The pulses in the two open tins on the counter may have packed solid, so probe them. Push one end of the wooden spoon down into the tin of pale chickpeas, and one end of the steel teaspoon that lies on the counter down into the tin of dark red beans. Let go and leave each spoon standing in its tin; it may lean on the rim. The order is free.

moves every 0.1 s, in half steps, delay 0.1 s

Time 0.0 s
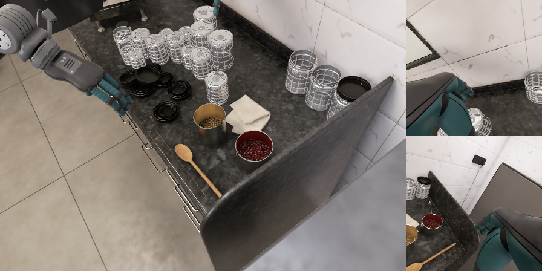C554 R429623370512599507590492457096t515488623i521606624m504606625r487607622e318613384 L501632467503600491452494412096t515512623i521394624m504394625r487393622e469566536

hold
B504500500
B513500500
B526500500
B538500500
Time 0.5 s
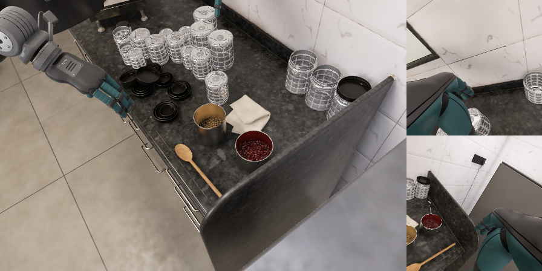C554 R431623368512599507590492457096t515488623i521606624m504606625r487607622e319613382 L502632465503600491452494412096t515512623i521394624m504394625r487393622e470566534

B549501500
B557501500
B562500500
B565500500
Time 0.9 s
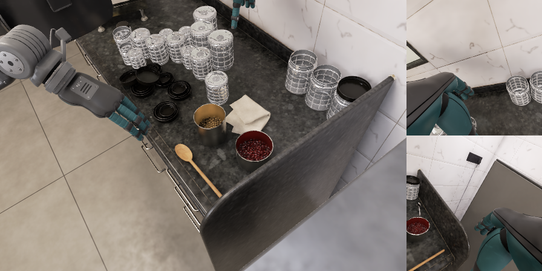C554 R443623350512599507590492457096t515488623i521606624m504606625r487607622e330613366 L515632447503600491452494412096t515512623i521394624m504394625r487393622e481566518

B564500500
B560500500
B554501500
B545501500
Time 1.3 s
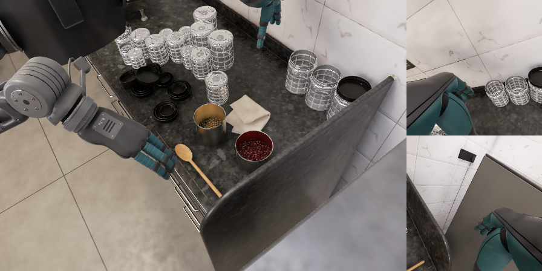C554 R458622327512599507590492457096t515488623i521606624m504606625r487607622e345613343 L530632424503600491452494412096t515512623i521394624m504394625r487393622e496566495

B535500500
B523500500
hold
hold
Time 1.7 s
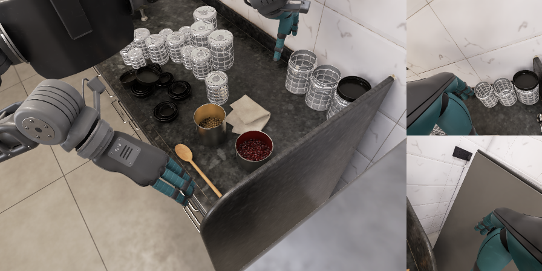C554 R466622316512599507590492457096t515488623i521606624m504606625r487607622e355613330 L538631413503600491452494412096t515512623i521394624m504394625r487393622e505566482

hold
hold
hold
hold
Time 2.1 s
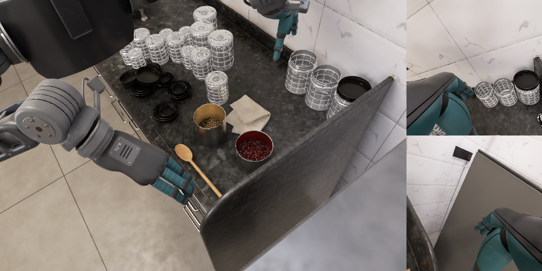C554 R466623317512599507590492457096t515488623i521606624m504606625r487607622e354613330 L537632414503600491452494412096t515512623i521394624m504394625r487393622e505566482

hold
hold
Li498500500m500512501r500507501
Li496500500m500543488r500533498
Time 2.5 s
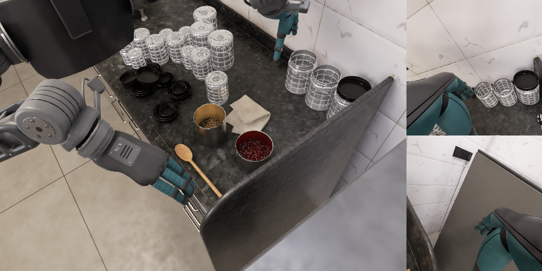C554 R466623317512599507590492457096t515488623i521606624m504606625r487607622e355613330 L537632414503600491452494412096t515512623i521394624m504394625r487393622e505566482

Li495500500m502559464r502562474
Lm502545454r502556453
Li498500500m502521465r504531450
Lm501505484r502508472
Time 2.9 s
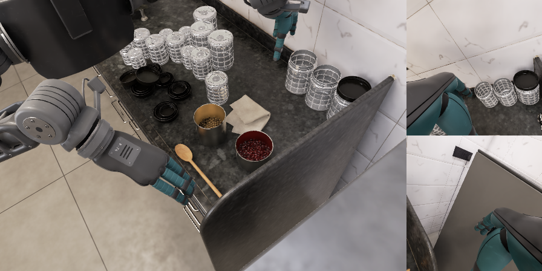C554 R466623317512599507590492457096t515488623i521606624m504606625r487607622e355613330 L537632413503600491452494412072t515512623i516396624m506454586r490458588e505566482

Lm500502493
Lm500500495r500500495
hold
L500502500497498503500
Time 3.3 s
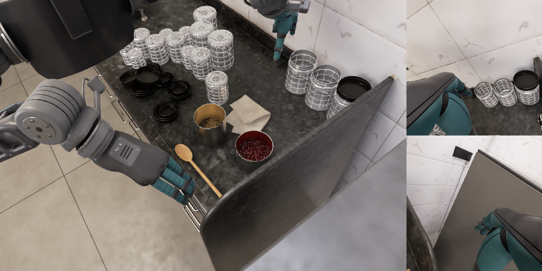C554 R466623317512599507590492457096t515488623i521606624m504606625r487607622e355613330 L537632414503600491452494412072t515512623i516395624m506456575r490460568e505566482

L499506498493496504500
L499510498485494507500e500500516
L495514497481490511500e498500523
L495514494473486515500e500504528
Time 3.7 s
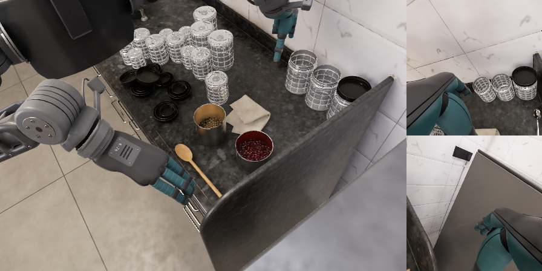C554 R466623316512599507590492457096t515488623i521606624m504606625r487607622e355613330 L537633413500599484456485412072t515512623i516395624m506456574r490460566e506566484

L494516490466482518500e501508536
L491516486461478522500e501510541
L489514481455474524500e502514546
L488508473451468528500e503518550
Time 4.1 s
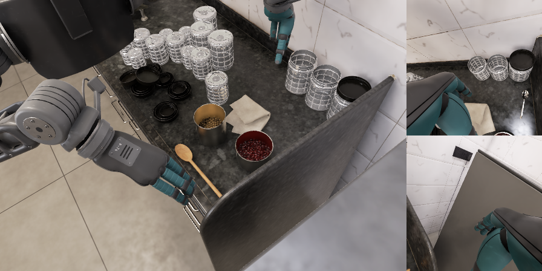C554 R466623317512599507590492457096t515488623i521606624m504606625r487607622e355613330 L535637409491590458473457414072t515512623i516394624m506456574r490460566e506567491

L490500466446464532500e504524551
L492490460441458536500e504530554
L497480456438452538500e503534557
L507468455435448544500e503540557
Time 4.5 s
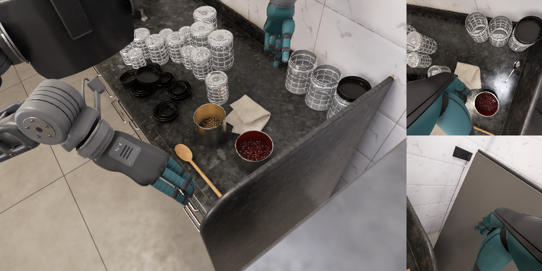C554 R466623317512599507590492457096t515488623i521606624m504606625r487607622e355613330 L533635400490562422510423437072t515512623i516394624m506456574r490460566e506572501

L517460455434444549500e504544554
L529452460435438554500e505552550
L543448467437434558500e506558547
L555452475439434564500e508562540
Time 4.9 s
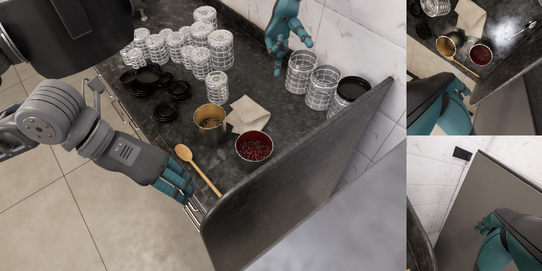C554 R466623317512599507590492457096t515488623i521606624m504606625r487607622e355613330 L538624390515519403557418492072t515512623i516394624m506456574r490460566e507581513

L565462485443434569500e508566535
L573474494446432573500e509568529
L575494503452434577500e509568521
L570516506460436580500e512568511
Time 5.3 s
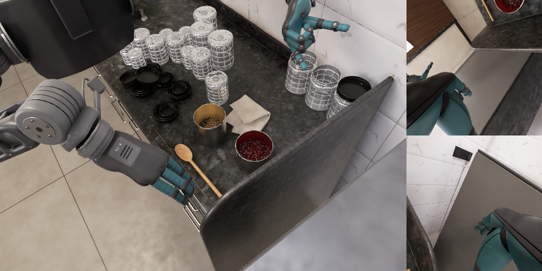C554 R466623317512599507590492457096t515488623i521606624m504606625r487607622e355613330 L554616387557500418577465554072t515512623i516394624m506456574r490460566e509594520

L562540508467440582500
L549558509471444581500
L535574505478448580500e514562491
L518582500487452576500e514558483
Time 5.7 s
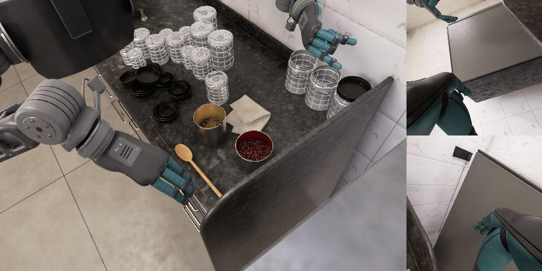C554 R466623317512599507590492457096t515488623i521606624m504606625r487607622e355613330 L567627390580528446549522584072t515512623i516394624m506456574r490460566e511608521

L503588500495456569500e510550481
L491586502501460564500e513542481
L484580506505466556500e512532480
L481572508508470548500e509526480
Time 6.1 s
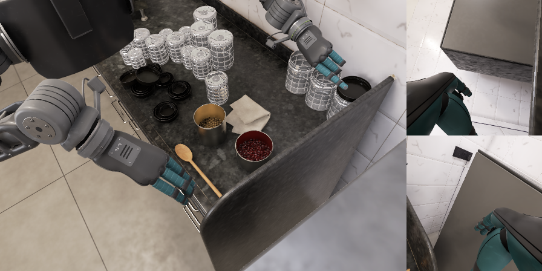C554 R466622317512599507590492457096t515488623i521606624m504606625r487607622e355613330 L567647391569566469504539592072t515512623i516394624m506456574r490460566e514619517

L481564511513472541500e509522482
L477556514515476534500e507516481
L477546514514480530500e506514485
L477542514513484525500e506510485
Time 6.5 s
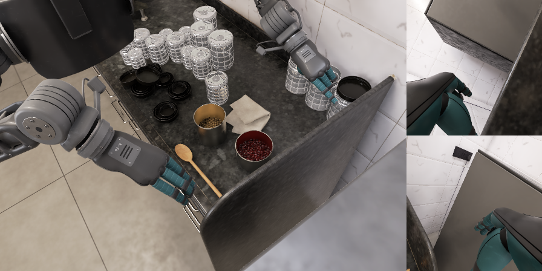C554 R466622316512599507590492457096t515488623i521606624m504606625r487607622e355613330 L562661394551585488476528593072t515512623i516394624m506456574r490460566e516623513

L478534511512488521500
L481524508511490517500
L484518506510494512500
L488510505506496508500
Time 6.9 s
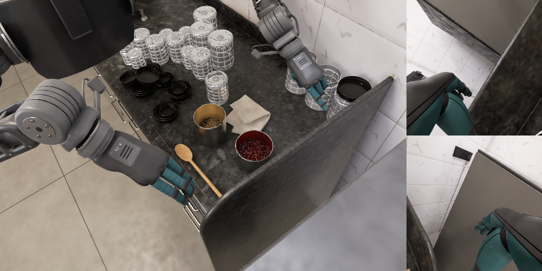C554 R466623317512599507590492457096t515488623i521606624m504606625r487607622e355613330 L557668397539592500465515592072t515512623i516394624m506456574r490460566e517625510

L494504502
L498502501501498502500
hold
hold
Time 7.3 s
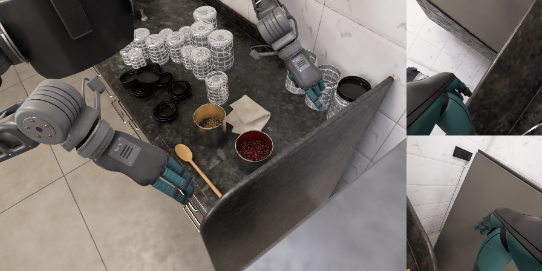C554 R466623317512599507590492457096t515488623i521606624m504606625r487607622e355613330 L555669398536593502463512592072t515512623i516394624m506456574r490460566e517626509

L500516500t500497501i500503501
L502534499t500488501i500511501
L502552499
L502564499t500488500i500513497
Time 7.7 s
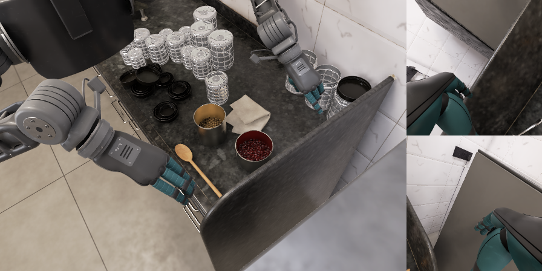C554 R466623317512599507590492457096t515488623i521606624m504606625r487607622e355613330 L556674397536593502463512592061t515505625i516402625m506456574r490460566e517627509

L504572499t500491496i499513489
L504574499t500489490i500515483
L503572497t501488483i501511486
L503572497t501491486i502510493
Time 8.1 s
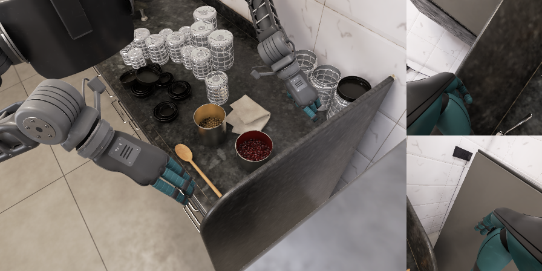C554 R466623317512599507590492457096t515488623i521606624m504606625r487607622e355613330 L556689397536593503463512592037t516491618i515421612m506456574r490460566e517631508

L503572497t501489491i502510498e498522488
L506574498t501489497i501505500e498522486
L507570496t501489499i500505500
L506572495t499500499i500502499
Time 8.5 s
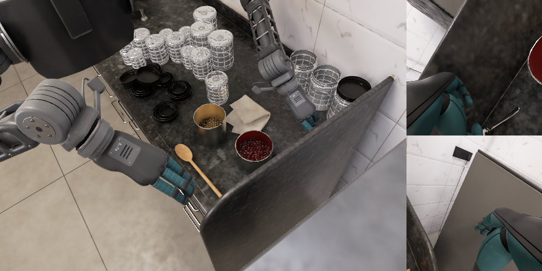C554 R466623317512599507590492457096t515488623i521606624m504606625r487607622e355613330 L558705397536593503463512592019t517477607i517430608m506456574r490460566e516637505

L506570495t499496498i501509496m500500498r500500497
L507568496t500502500i500502500m501500500r500500499
L507552496t501498500m500500501r500500501
L506536498i500499502m500500501r500500502
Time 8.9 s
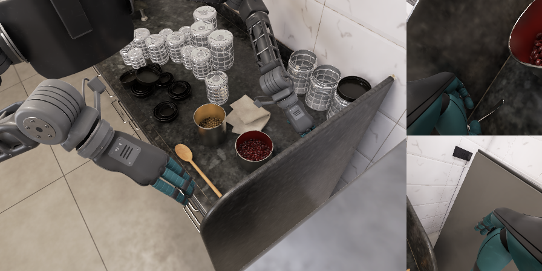C554 R466623317512599507590492457096t515488623i521606624m504606625r487607622e355613330 L559719395536593503463512592014t517475606i518435607m506456573r490460565e515644501

L503518497t501492498i502508497m500500498r500500499
Lt500498500i500499500m500500501r499500500
Li499498501m500500501r499500500
Lr500500501
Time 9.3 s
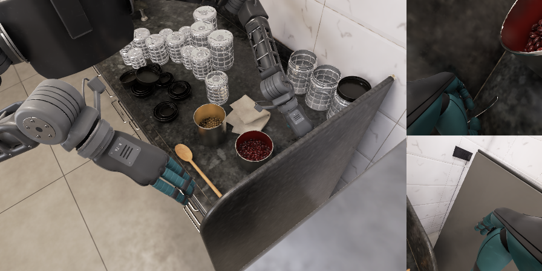C554 R466623317512599507590492457096t515488623i521606624m504606625r487607622e355613330 L559723395536593502463512592008t518470605i518437607m506456574r490460565e514647499

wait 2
L500502497
L501504494501502502500
L498506491503502503500
L497506490504500502500
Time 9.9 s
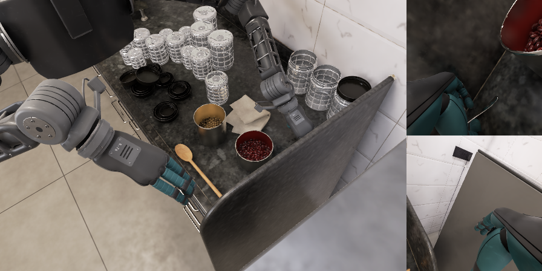C554 R466623317512599507590492457096t515488623i521606624m504606625r487607622e355613330 L560723394536593503463511592012t517472606i517434608m506456575r490460566e514647498

L498508491504500502500
L499510493504500502500
L500510497504500502500
L499512498
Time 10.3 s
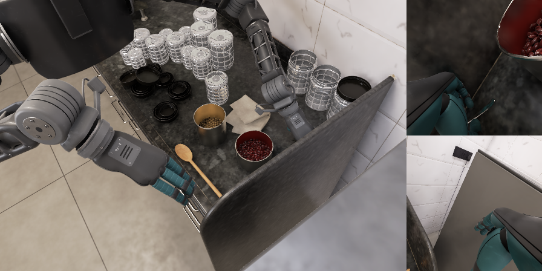C554 R466623317512599507590492457096t515488623i521606624m504606625r487607622e355613330 L559725393534594505463508593012t517472606i517434608m506456575r490460566e514649496

L500512500
L500512500
L500512500
L500512500
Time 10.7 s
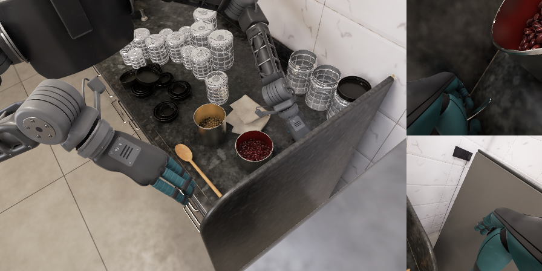C554 R466623317512599507590492457096t515488623i521606624m504606625r487607622e355613330 L559727393534594506463507593012t517472606i517434608m506456575r490460566e514650494

L500512500
L500500500
hold
hold
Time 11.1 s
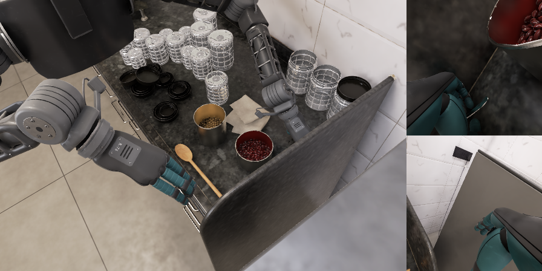C554 R466623317512599507590492457096t515488623i521606624m504606625r487607622e355613330 L559728393534594506463507593011t517472606i517434608m506456575r490460566e514651494

Lt500500501
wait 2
Lt501497501i501504500
L500500503t501495500i501505500
Li501506500
L500502500i500506500
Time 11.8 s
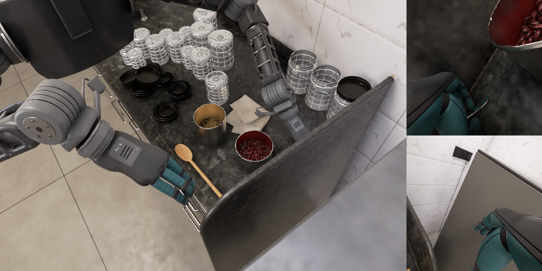C554 R466623317512599507590492457096t515488623i521606624m504606625r487607622e355613330 L559728393534594506463507593007t518469607i518438608m506456575r490460566e514650494

Lt500498500i501505500
Li501506500
Lt500498500i501506500
Lt500497500i500505500
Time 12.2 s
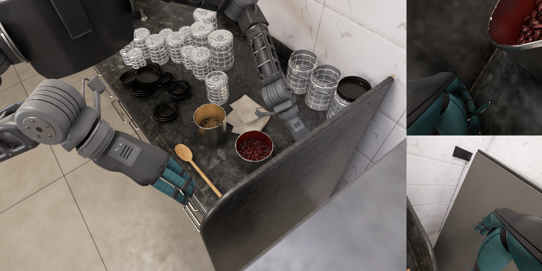C554 R466623316512599507590492457096t515488623i521606624m504606625r487607622e355613330 L559728393534594506463507593001t518466607i519444608m506456575r490460566e514651494

Lt500496500i500504500
Lt500500499i500502499
Lt501497497i501504497m500500498r500500498
Lm500500497r500500497
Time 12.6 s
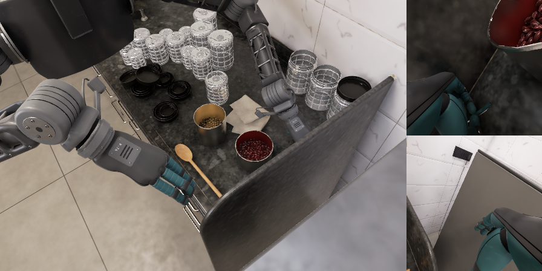C554 R466623316512599507590492457096t515488623i521606624m504606625r487607622e355613330 L559728393534594506463507593000t517465607i519447609m506456574r490460566e514651494

Lt501496498i501505497m500500497
Lt500496499m500500497r500500497
Lm500500497r500500497
L500500500m500500497
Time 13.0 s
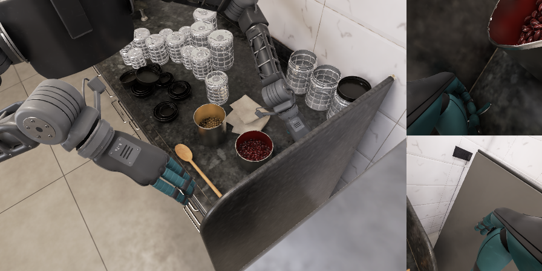C554 R466623317512599507590492457096t515488623i521606624m504606625r487607622e355613330 L559728393534594506463507593000t518465606i519447608m506456571r490460562e514651494

L498486501m500500497r500499498
L497468503
L497440503497500503500i500503499m500500498r500499499
L497420505496500508500r500499499
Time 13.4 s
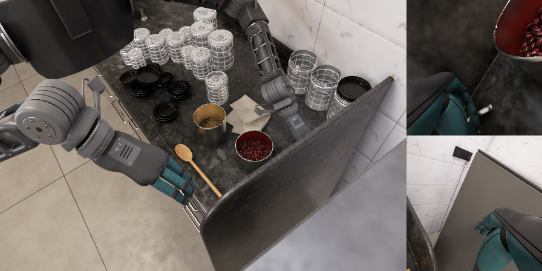C554 R466623317512599507590492457096t515488623i521606624m504606625r487607622e355613330 L558724393534594506463507593000t517465606i519448607m506456567r490459560e514649496

L495406507494500518500m500500498r500499498
L490404506490502529500i501503498
L484410506488502536500t501495498i501504498m500499498
L480418504487502537500t501494497m500499498r500499498
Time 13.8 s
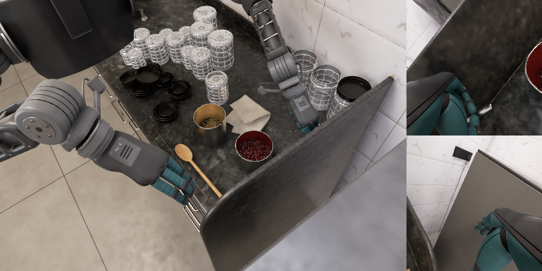C554 R466623317512599507590492457096t515488623i521606624m504606625r487607622e355613330 L556704394519598500463507593000t517465606i519448608m507456565r490458558e517639502

L473430499487502537500t501493496i501505497
L469438497487502537500i501506497
L464448494488502536500t501492495i501506496m500500499
L457454492488502536500
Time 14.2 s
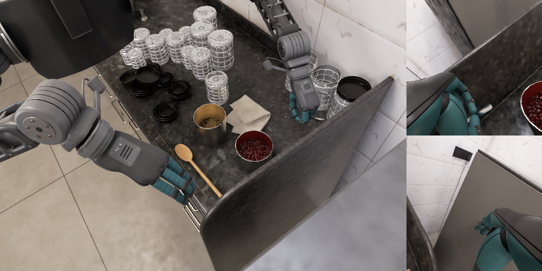C554 R466623317512599507590492457096t515488623i521606624m504606625r487607622e355613330 L549690394492599491462506592000t518465607i520449607m507455564r490457556e517632506

L449462488487500537500t501492496i500505497r500500499
L444468486487500537500t500495497i499503499
L440474485487502537500t500496498i499501500r499500500
L438478482488502536500i500501500m500500501r500501501
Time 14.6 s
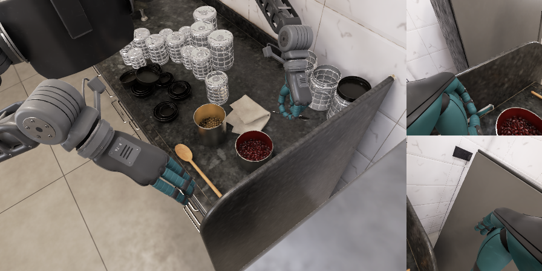C554 R466623317512599507590492457096t515488623i521606624m504606625r487607622e355613330 L537682391466592482461504592000t518465607i519449607m507455563r490457556e517630508

L434484480488502536500m500500502r500501502
L432490478487502537500
L432494478487502537500
L435498478488500536500e499514496
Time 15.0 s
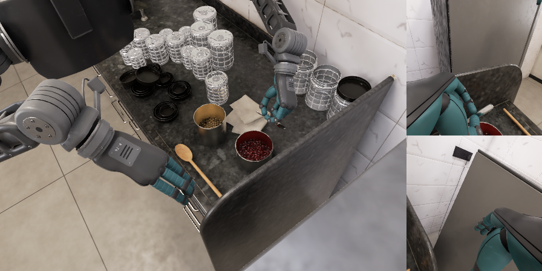C554 R466623317512599507590492457096t515488623i521606624m504606625r487607622e355613330 L522678386443578474462502592000t517465607i519448607m507455565r490458557e516632508

L442502481488500536500e498518494
L448506481485502536500e495528494
L457512486487502534500
L471514490490500529500
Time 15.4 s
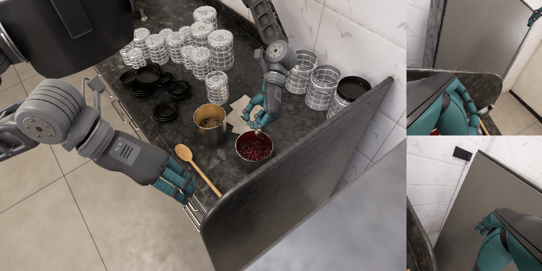C554 R466623317512599507590492457096t515488623i521606624m504606625r487607622e355613330 L509678382424558469462501593000t517465607i519448608m507455565r490458558e516636506

L482514494492500522500
L490512498494500515500
L496510498
hold
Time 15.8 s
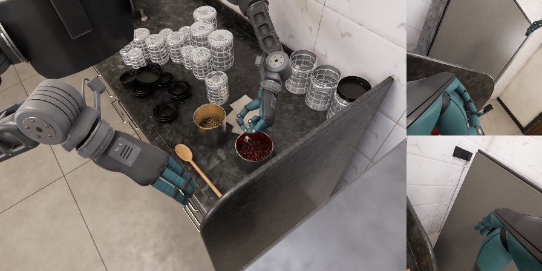C554 R466623317512599507590492457096t515488623i521606624m504606625r487607622e355613330 L505680381417544466462500593000t517465607i519448608m507455565r490458558e514642505

hold
hold
L486506512
L477518522
L482542523
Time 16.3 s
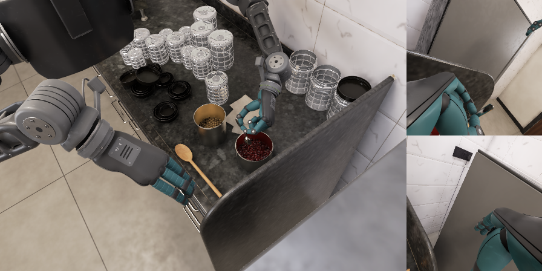C554 R466623316512599507590492457096t515488623i521606624m504606625r487607622e355613330 L504681381417544466462500593000t517465607i519448608m507455565r490458558e514642506

L496562517
L505560506t501495497
L511550501
L512540498500502500500
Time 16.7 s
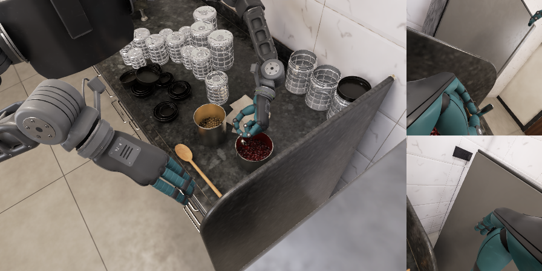C554 R466623317512599507590492457096t515488623i521606624m504606625r487607622e355613330 L502692385417544466462500593000t517465607i519448608m507455565r490458558e512646507

L510532499i500502500
L509528498500500500500
L510528499e498512491
L507528499e499510490
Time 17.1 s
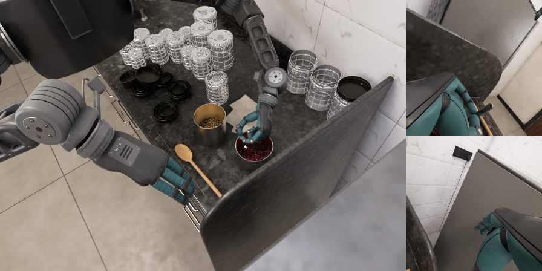C554 R466623316512599507590492457096t515488623i521606624m504606625r487607622e355613330 L504699385417544467463500593000t517465607i519448608m507455565r490458558e510652505

L507524499
hold
L500506500
hold
